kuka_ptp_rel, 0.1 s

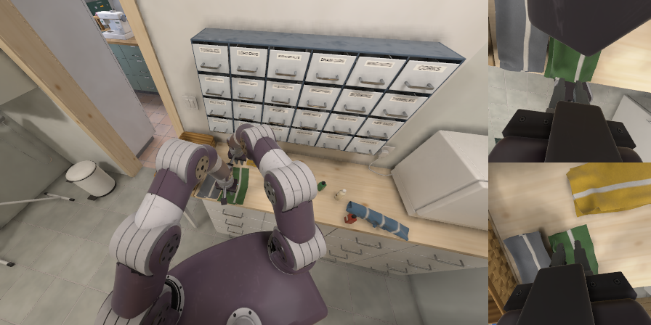R joints -2 36 46 56 -17 31 49, 569 -202 101, 21 -14 -97, -54 -84 0, 20. L joints -40 45 12 99 -5 15 12, 407 -92 100, 14 -9 -99, -54 -84 0, 20. Torso joints 809. Base. Head -20 52. Camera 15 -27 828, 58 -21 -78, -34 -94 0

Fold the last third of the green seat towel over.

R: PTP_REL {A1 0.11, A2 0.59, A3 -0.69, A4 0.02, A5 1.01, A6 0.39, A7 -3.60}
L: PTP_REL {A1 -0.06, A2 0.40, A3 -0.05, A4 -0.64, A5 -0.59, A6 0.81, A7 3.10}
